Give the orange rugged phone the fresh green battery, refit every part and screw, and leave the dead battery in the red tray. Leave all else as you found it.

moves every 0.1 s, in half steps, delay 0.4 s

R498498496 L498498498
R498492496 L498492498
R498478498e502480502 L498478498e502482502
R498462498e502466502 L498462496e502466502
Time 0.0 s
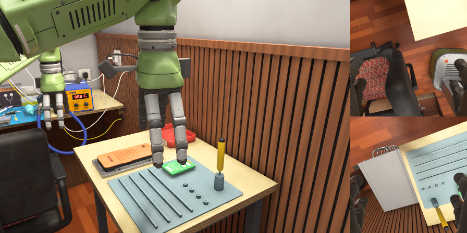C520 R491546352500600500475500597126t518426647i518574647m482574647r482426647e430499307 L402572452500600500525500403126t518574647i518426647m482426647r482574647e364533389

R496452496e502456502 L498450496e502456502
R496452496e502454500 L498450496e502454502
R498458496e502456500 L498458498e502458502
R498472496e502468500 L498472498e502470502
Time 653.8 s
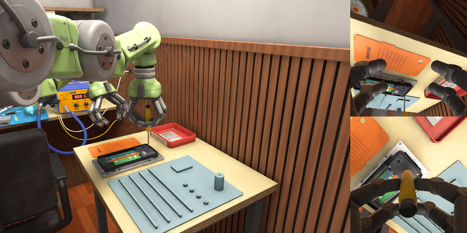C520 R477572433500600500599500484011t519486630i518513631m482506630r482494630e459510357 L443581466534590474561500579060t518538638i518462639m482461639r482538639e396536411

R500504498
R498504496
R498504496
hold
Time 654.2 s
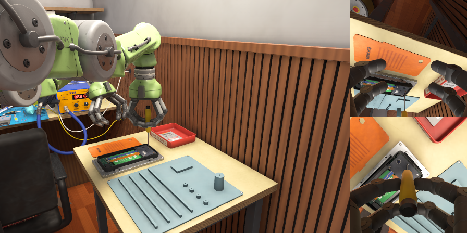C520 R477573433500600500599500484011t519486630i518513631m482506630r482494630e459510357 L443581466534590474561500579060t518538638i518462639m482461639r482538639e396536411

Ri501486492
Ri501486492
Ri501486492
R498500496500504500500i501486492
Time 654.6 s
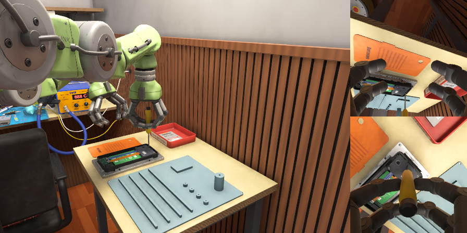C520 R477574433500600500599500484011t519486630i518513631m482506630r482494630e459510357 L443581466534590474561500579060t518538638i518462639m482461639r482538639e396536411

R494500498500526500500i501486492
R488500498500554500500i501486492
R484500502500584500500i501486492
R482500506500604500500i501486492
R484500510500616500500i501486492
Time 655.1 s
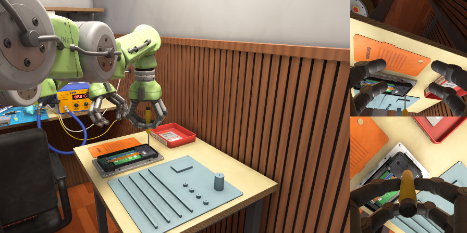C520 R477574433500600500598500481011t519486630i518513631m482506630r482494630e459510357 L443581466534590474561500579060t518538638i518462639m482461639r482538639e396536411

R486500512500618500500i501486492
R490500514500618500500i501486492
R494500516500618500500i501486493
R498500516502618500500i501486493
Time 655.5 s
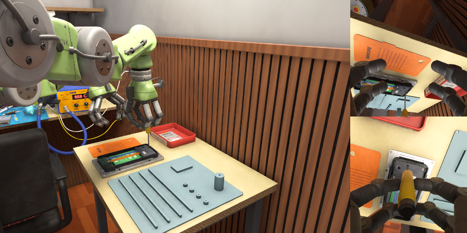C520 R474574434500600500567500426011t519486630i518513631m482506630r482494630e458512358 L443581466534590474561500579060t518538638i518462639m482461639r482538639e396536411

R502500516502618500500i501486492
R508500516500618500500i501486492
R512500514500616502500i501486492
R514500510502618500500i501486492
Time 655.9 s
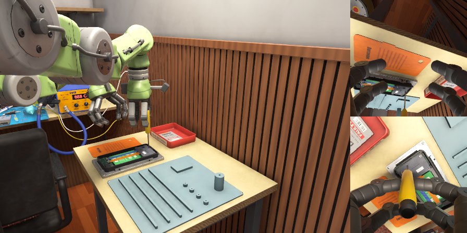C520 R472574438501600500487500401011t519486630i518513631m482506630r482494630e457512361 L443581466534590474561500579060t518538638i518462639m482461639r482538639e396536411

R516500506502618500500i501486492
R518500502500618500500i501486492
R520500499500618500500i501486492
R520500495502618500500i501486492
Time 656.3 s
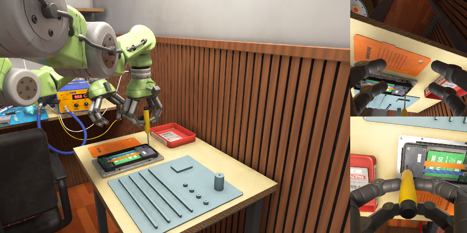C520 R474574442500600499416500446011t519486630i518513631m482506630r482494630e459510366 L443581466534590474561500579060t518538638i518462639m482461639r482538639e396536411

R518500490502618500500i501486492
R516500484500618500500i501486492
R514500482500618500500i501486492
R513500480500618500500i501486492
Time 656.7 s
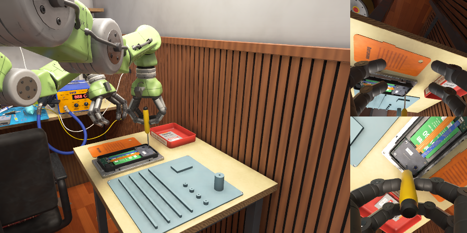C520 R478574443500600499404500529011t519486630i518513631m482506630r482494630e461509368 L443581466534590474561500579060t518538638i518462639m482461639r482538639e396536411

R509500478500614500500i501486492
R503500480502596500500i501486492
R500500484500570500500i501486492
R500496490500530500500i501486492
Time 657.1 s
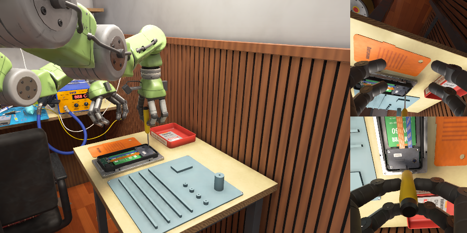C520 R481574441500600499460500592011t519486630i518513631m482506630r482494630e462511366 L443581466534590474561500579060t518538638i518462639m482461639r482538639e396536411

R500494498500498500500i501486492
R500492500500488498500i501486492
R500492500500490498500i501486492
R498494500500472500500i501486492
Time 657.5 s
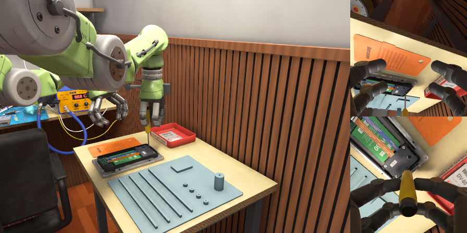C520 R482574437499600500521500598011t519486630i518513631m482506630r482494630e463515363 L443581466534590474561500579060t518538638i518462639m482461639r482538639e396536411

R498494504500446500500i501486492
R494496510502418500500i501486492
R490496514500396500500i501486492
R488498512500386500500i501486492
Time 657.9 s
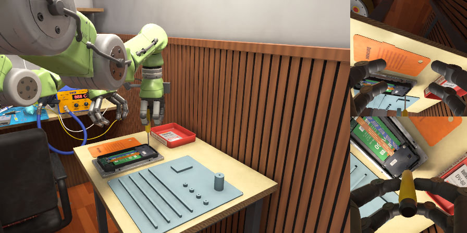C520 R482573438500600499513500599011t519486630i518513631m482506630r482494630e462515363 L443581466534590474561500579060t518538638i518462639m482461639r482538639e396536411

R486496510500386500500i501486492
R482498506500386500500i501486492
R480496501500384500500i501486492
R480498495500384500500i501486492
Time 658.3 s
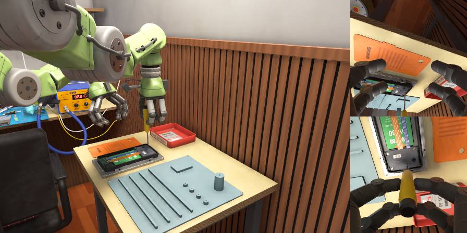C520 R481573441500600499450501587011t519486630i518513631m482506630r482494630e462512365 L443581466534590474561500579060t518538638i518462639m482461639r482538639e396536411

R480496493500384502500i501486492
R482498490500384502500i501486492
R484498486500386500500i501486492
R486498482500386500500i502486492
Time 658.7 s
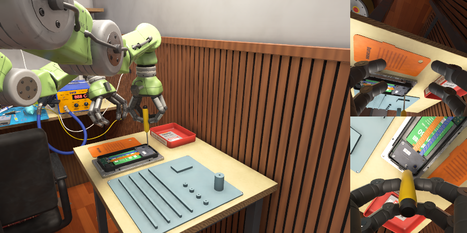C520 R477573443501600499402501521011t519486630i518513631m482506630r482494630e460509367 L443581466534590474561500579060t518538638i518462639m482461639r482538639e396536411

R489496480500384500500i502486492
R493498478500384500500i502486492
R497498478500384500500i502486492
R501498478500384500500i502486492
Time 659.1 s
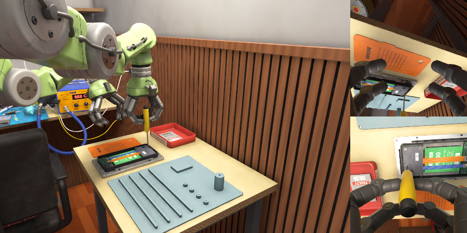C520 R473573441500600500420500440011t519486630i518513631m482506630r482494630e459510365 L443581466534590474561500579060t518538638i518462639m482461639r482538639e396536411

R505498478500384500500i502486492
R509498478500386500500i502486492
R512498482500386500500i502486492
R516496486500384500500i502486492e508482494 Le502500502
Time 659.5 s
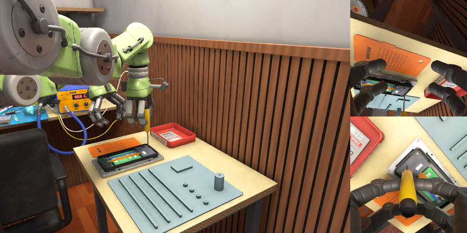C520 R472572437500600500492500400011t519486630i518513631m482506630r482494630e457512361 L443581466534590474561500579060t518538638i518462639m482461639r482538639e396536411

R518496488500386500500i502486492
R516498490500406500500i502486492
R510498494500430500500i502486492
R506498496500460500500i502486492
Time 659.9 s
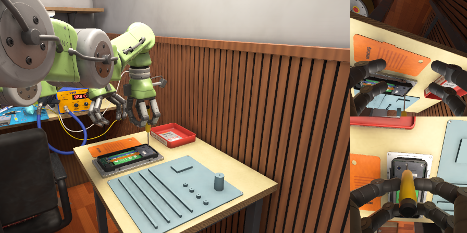C520 R474572434500600500569500428011t519486630i518513631m482506630r482494630e458513358 L443581466534590474561500579060t518538638i518462639m482461639r482538639e396536411

Ri502486492
R500498498i502486492
Ri502486492
Ri502486492
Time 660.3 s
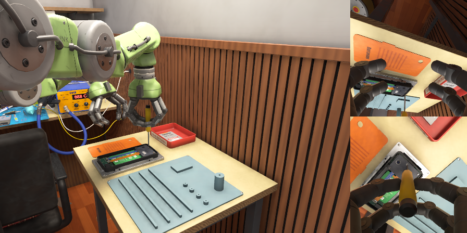C520 R477572433500600500598500482011t519486630i518513631m482506630r482494630e459510357 L444581466534590474561500579060t518538638i518462639m482461639r482538639e396536411

Ri502486492
Ri502486492
Ri502486492
Ri502486492
Ri502486492
Ri502486492
R500502496i502486492
R500504498i502486492
R500504498i502486492
R500504498i502486492
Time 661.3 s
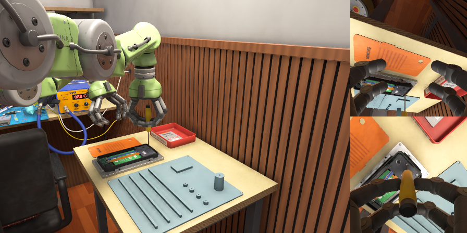C520 R477572433500600500599500484011t519486630i518513631m482506630r482494630e459509357 L443581466534590474561500579060t518538638i518462639m482461639r482538639e396536411

R500504496i502486492
R498502496i502486492
Ri502486492
Ri502486492
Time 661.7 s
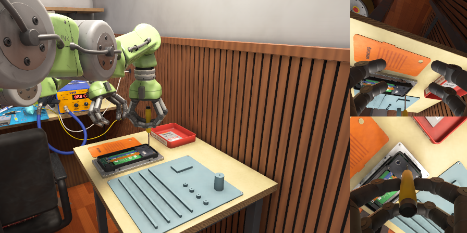C520 R477573433500600500599500484011t519486630i518513631m482506630r482494630e459509357 L443581466534590474561500579060t518538638i518462639m482461639r482538639e396536411

R500500498i502486493
Ri502486493
R500500496500504500500i502486493
R494500496500526500500i502486492
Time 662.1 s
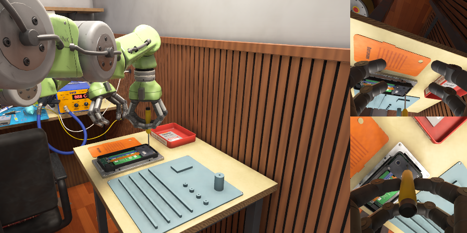C520 R477574433500600500599500484011t519486630i518513631m482506630r482494630e459510357 L443581466534590474561500579060t518538638i518462639m482461639r482538639e396536411

R486500498500552500500i502486492
R482500502500584500500i502486492
R482500506500606500500i502486492
R484500510500614500500i502486493
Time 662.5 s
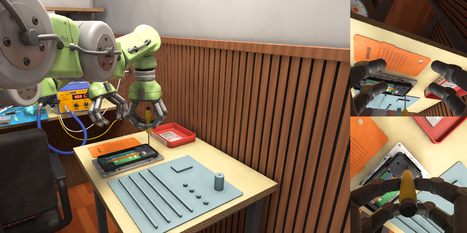C520 R477574433500600500598500481011t519486630i518513631m482506630r482494630e459510357 L443581466534590474561500579060t518538638i518462639m482461639r482538639e396536411

R486500512500616502500i502486493
R490500514500618502500i502486493
R494500516500618500500i502486493
R498500516500618500500i502486492
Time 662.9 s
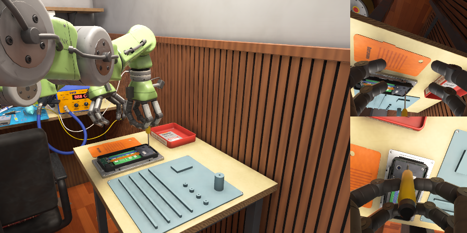C520 R474574434501600500567500426011t519486630i518513631m482506630r482494630e458512358 L443581466534590474561500579060t518538638i518462639m482461639r482538639e396536411

R502500516502618500500i502486492
R508500516502618500500i502486492
R512500514500618500500i502486492
R514500510500618500500i502486492
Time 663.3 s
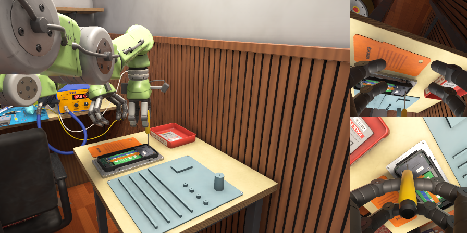C520 R472574438500600500487500401011t519486630i518513631m482506630r482494630e457512361 L443581466534590474561500579060t518538638i518462639m482461639r482538639e396536411

R516500506500618500500i502486492
R518500502502618500500i502486492
R520500499502618500500i502486492
R520500493502618500500i502486492
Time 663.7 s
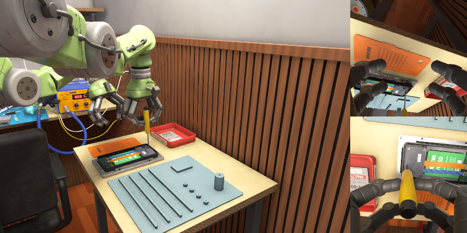C520 R474574442500600499416500446011t519486630i518513631m482506630r482494630e458510365 L443581466534590474561500579060t518538638i518462639m482461639r482538639e396536411

R518500490500618500500i502486492
R516500486500618500500i502486492
R514500484502618500500i502486492
R513500478502618500500i502486492
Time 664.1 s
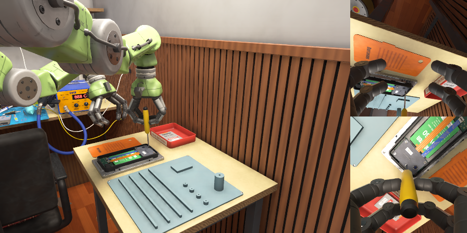C520 R478574443500600500404500529011t519486630i518513631m482506630r482494630e460509367 L443581466534590474561500579060t518538638i518462639m482461639r482538639e396536411

R509500478500614500500i502486492
R505500480500596500500i502486492
R500500484500570500500i502486492
R500498490500530500500i502486492
